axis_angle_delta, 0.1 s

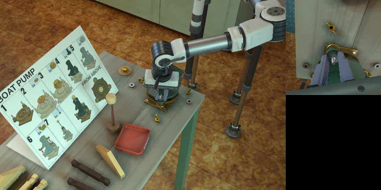R 722 -179 852, -12 -1 -99, 16 -99 -1, 19. Camera 1557 1 1787, -65 -19 -74, -29 96 0

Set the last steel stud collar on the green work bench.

position: 0.1 0.1 2.7; gripper: 0.0
